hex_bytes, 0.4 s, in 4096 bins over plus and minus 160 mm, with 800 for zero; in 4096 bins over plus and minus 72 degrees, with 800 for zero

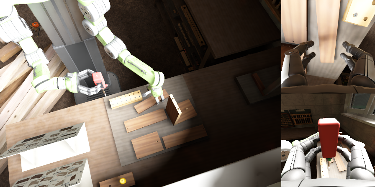R -224 951 456, 98 17 12, 12 0 -99, 35, tips 19 -25 146, 18 26 146, -18 27 146, -18 -24 146. L 68 1315 524, 3 100 0, -51 2 86, 75, tips 19 46 146, 18 -45 147, -18 -45 147, -18 45 146. Base. Camera 2208, -2 92 38, 100 2 0

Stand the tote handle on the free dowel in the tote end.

7FF805808800800800D6D8008008008008008008008008008008008009007F68597EB8168006768007FD80D800800800800800800800800800800800800
